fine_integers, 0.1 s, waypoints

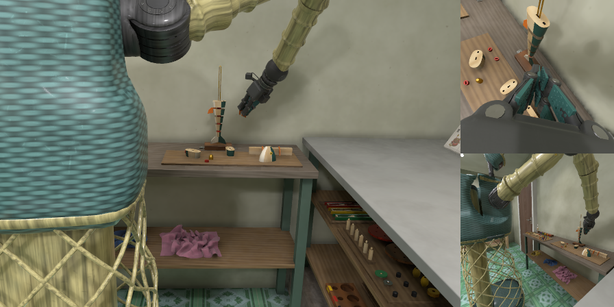R 781 -487 191, 52 44 -73, 65 -76 0, 3. Base. Camera -826 -316 463, 96 -7 -28, -6 -100 3
78144,-48676,19094,-25399,-9365,-9958,327,0,0,0

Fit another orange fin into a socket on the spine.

79379,-47761,20928,-24217,-11155,-9491,4,-8,1,-4
